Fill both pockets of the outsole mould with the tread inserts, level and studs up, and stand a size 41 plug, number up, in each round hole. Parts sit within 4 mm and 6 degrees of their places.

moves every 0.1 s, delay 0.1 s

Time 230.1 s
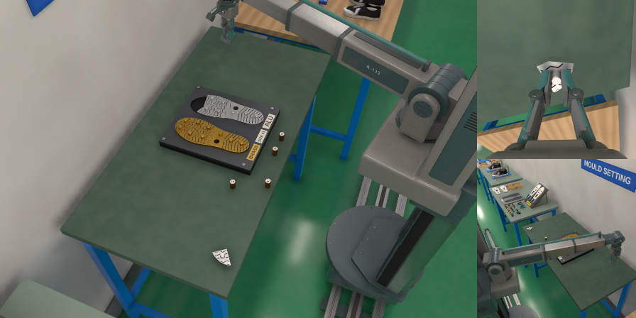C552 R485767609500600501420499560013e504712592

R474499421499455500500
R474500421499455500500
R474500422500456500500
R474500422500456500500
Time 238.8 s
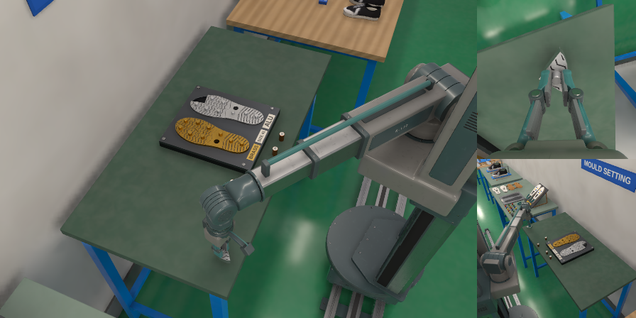C552 R483777385499600500437499422013e505722397

R491469559500522500500
R489478571500527500500
R489487579501530500500
R488493582501531500500
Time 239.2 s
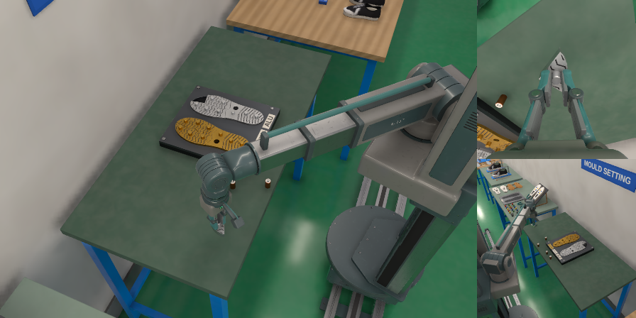C552 R480768403500600499421499439013e504713411

R488497583501532500500
R488499584500532500500
R488500584500532500500
R488500584501532500500
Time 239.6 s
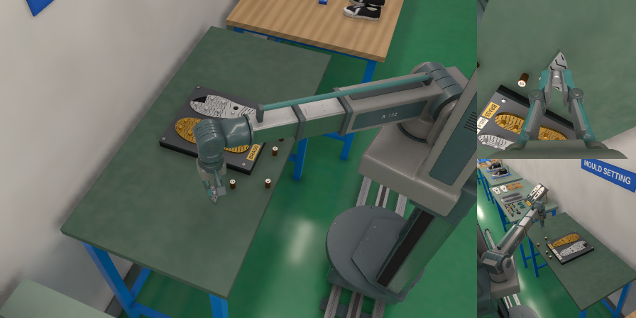C552 R477767429500600500405500470013e501711433

R488500584501532500500
R488500583501532500500
R488500583500532500500
R488499584500532500500
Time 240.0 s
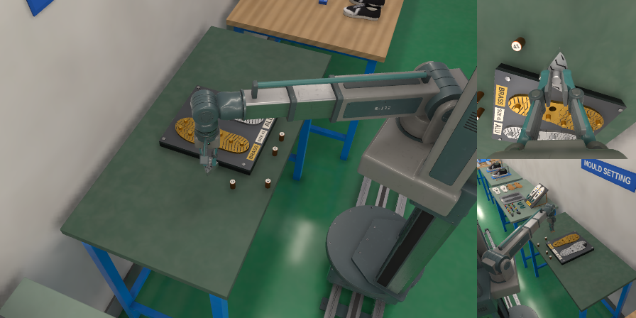C552 R473767456500600500400500504013e498712456

R488499584501531500500
R488500584501531500500
R488500584501532500500
R488500584501532500500
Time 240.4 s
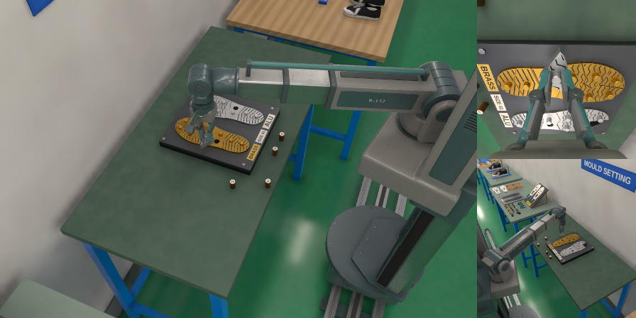C552 R469767482500600500407500538013e495711478

R488500584500532500500
R488500583500532500500
R488501583500531500500
R488504581501531500500
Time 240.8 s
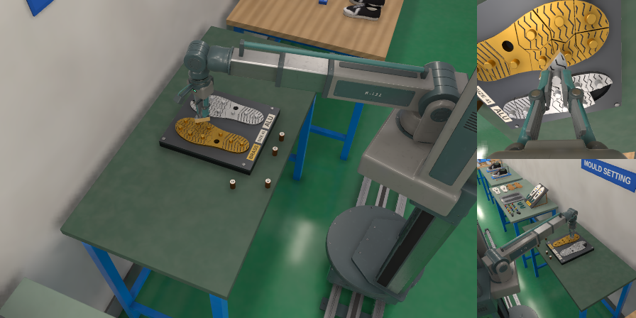C552 R465767508500600500426500567013e491711501

R489507577501529500500
R490510565501525500500
R492511551501519500500
R495509532500512500500
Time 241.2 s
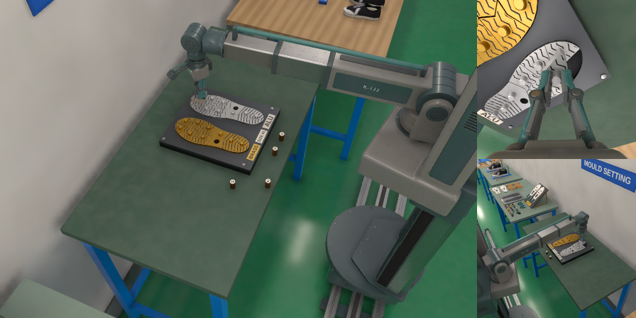C552 R462769531500600500450500587013e486713522

R498505517
R500502507500503500500
hold
hold
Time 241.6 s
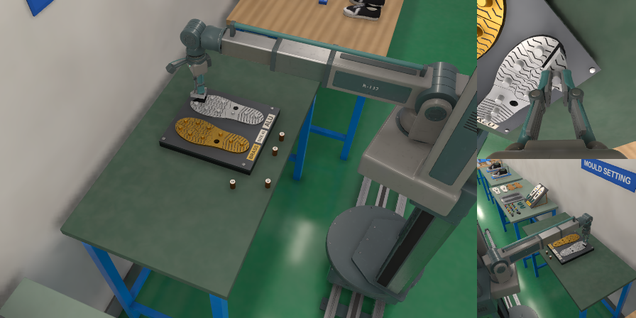C552 R461771538500600500457500590013e485715529

hold
R500507500
R500514500500499500500
R500518500
R500519500
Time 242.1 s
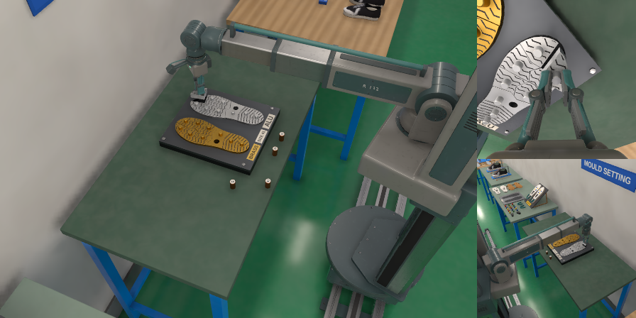C552 R461773538500600500457500590013e485716529

R500518500
R500517500
R500513500
hold
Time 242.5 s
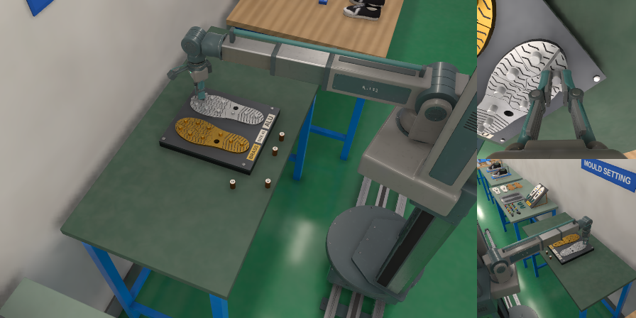C552 R461779538500600500456500590013e485722529

hold
hold
R500500500500500500511
hold
hold
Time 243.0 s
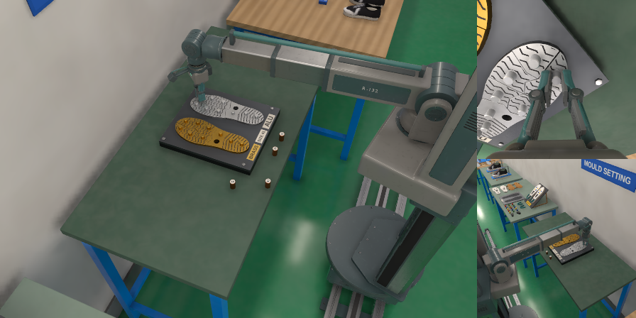C552 R461780538500600500456500590013e485723529

hold
hold
hold
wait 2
R500487500
